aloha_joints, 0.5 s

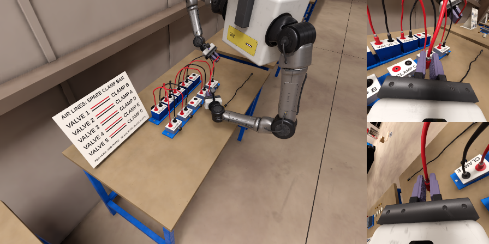R joints 19 94 -110 126 -47 35 -123, -44 -329 180, -41 78 -47, 87 18 -47, 12. L joints -1 23 -57 102 109 -48 78, 180 -75 127, -27 -96 0, -96 27 -2, 12. Torso joints 550. Base. Camera 772 719 885, -33 -62 -71, -89 46 1
[-0.012, 0.406, -1.001, 1.781, 1.901, -0.840, 1.364, 0.13, 0.334, 1.647, -1.925, 2.205, -0.827, 0.616, -2.140, 0.13, 0.550, 0.000, 0.000, 0.000]

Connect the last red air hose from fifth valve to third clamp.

[-0.078, 0.284, -0.962, 1.809, 1.728, -0.475, 1.476, 0.00, 0.476, 1.606, -1.769, 1.966, -0.588, 1.137, -2.410, 0.00, 0.550, 0.000, 0.000, 0.000]
